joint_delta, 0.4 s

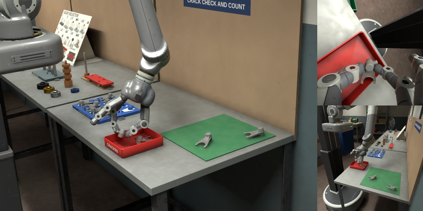R joints -14 62 -29 120 28 47 154, 325 -84 65, -48 6 -87, -72 54 43, 18, tips 0 -24 175, 30 95 176, 0 17 178, -30 95 176. Torso joints 945. Base. Camera -252 -1370 652, 46 82 -34, 86 -50 -5

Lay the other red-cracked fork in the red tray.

R547473541583737327468485t500508497i500501500m500487495r500500501 T499 B500500500
